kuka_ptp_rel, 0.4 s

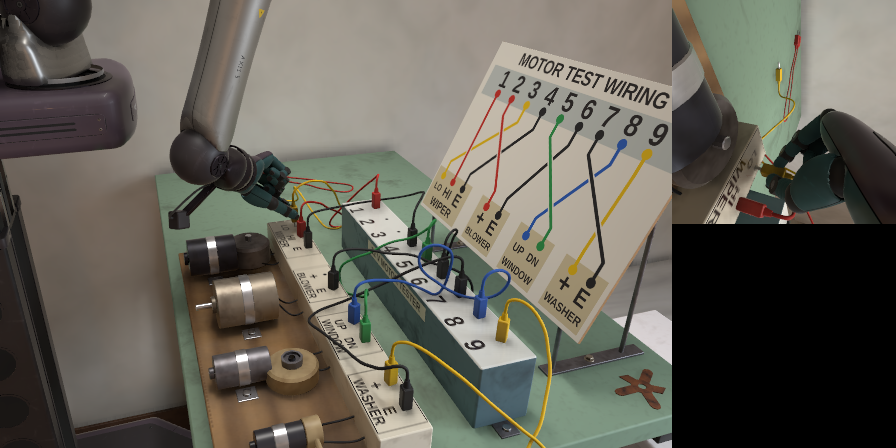R joints 27 66 -15 130 -73 -76 -75, 378 -50 86, 77 -2 -64, 3 100 0, 0, tips 19 36 124, 18 57 125, 7 45 62, -10 43 56, -22 42 51. Torso joints 800. Base. Camera 148 -930 489, 30 85 -43, 94 -33 0

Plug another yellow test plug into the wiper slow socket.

PTP_REL {A1 0.11, A2 0.87, A3 0.18, A4 -0.52, A5 0.27, A6 -0.07, A7 -0.35}
GRIP(0.0)
SET_thumb({thumb_x 0.8, thumb_y 5.2, thumb_z -2.1})
SET_index({index_x 1.5, index_y -6.8, index_z -4.9})
